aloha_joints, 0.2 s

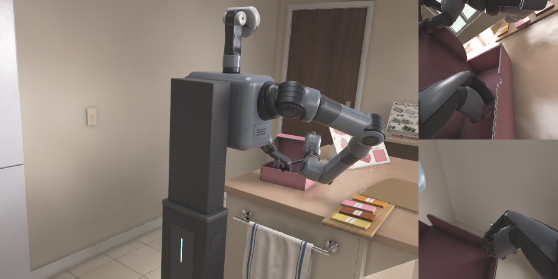R joints 55 56 -100 94 -82 -81 158, 564 -73 207, 89 44 -12, 13 0 99, 0, tips 16 39 123, 24 52 125, 6 53 125, -14 43 56. L joints 28 40 -57 110 35 -53 15, 500 15 19, 1 0 -100, -63 78 0, 10, tips 16 -34 123, 25 -60 125, 6 -60 125, -13 -40 66. Torso joints 782. Base. Camera -1009 -811 557, 74 63 -22, 65 -75 5
[0.491, 0.691, -0.996, 1.914, 0.614, -0.925, 0.267, 0.10, 0.016, -0.034, 0.123, 0.025, -0.060, 0.125, 0.006, -0.060, 0.125, -0.013, -0.040, 0.066, 0.961, 0.982, -1.754, 1.649, -1.429, -1.409, 2.750, 0.00, 0.016, 0.039, 0.123, 0.024, 0.052, 0.125, 0.006, 0.053, 0.125, -0.014, 0.043, 0.056, 0.782, 0.000, 0.000, 0.000]

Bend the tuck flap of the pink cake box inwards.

[0.484, 0.681, -1.005, 1.886, 0.612, -0.906, 0.261, 0.08, 0.020, -0.036, 0.123, 0.025, -0.061, 0.125, 0.006, -0.060, 0.125, -0.013, -0.040, 0.066, 0.962, 0.975, -1.753, 1.637, -1.423, -1.400, 2.756, 0.00, 0.023, 0.074, 0.105, 0.022, 0.028, 0.113, 0.006, 0.034, 0.114, -0.014, 0.043, 0.056, 0.781, 0.000, 0.000, 0.000]
